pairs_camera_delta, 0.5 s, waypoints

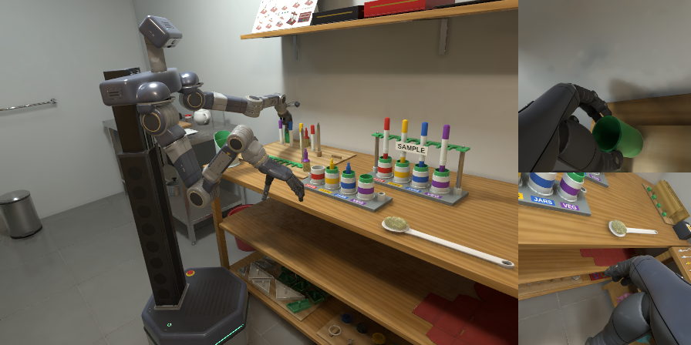R 75 77 1097, 9 93 36, 99 -6 -10, 96, tips 15 -12 123, 21 106 124, 4 106 125, -13 107 122, -28 104 102. L 180 -265 2075, 9 93 35, -33 36 -87, 46, tips 15 -15 125, 24 -76 126, 6 -76 126, -10 -40 66, -22 -39 60. Base. Camera 602, -9 -93 -36

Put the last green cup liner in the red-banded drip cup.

R: position x=+0 y=+0 z=+0 rotation rx=+0.1 ry=+0.0 rz=+0.0 | L: position x=+0 y=-1 z=+0 grip=-17 thumb thumb_x=+1 thumb_y=-17 thumb_z=-3 index index_x=-1 index_y=+8 index_z=-1 middle middle_x=+0 middle_y=+8 middle_z=-2 ring ring_x=+0 ring_y=+0 ring_z=-3 little little_x=+1 little_y=+0 little_z=-3 | base forward=+0 left=+0 turn_left=+0.0
